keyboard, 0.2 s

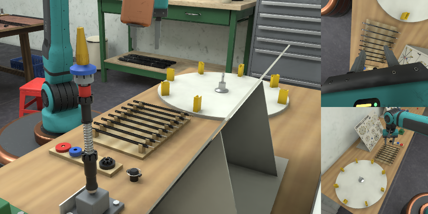R -35 193 872, 0 100 1, 100 0 -6, 48. Camera 403, 1 39 92, 100 -2 0

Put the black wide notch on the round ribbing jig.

> a14 f22 s53 e15
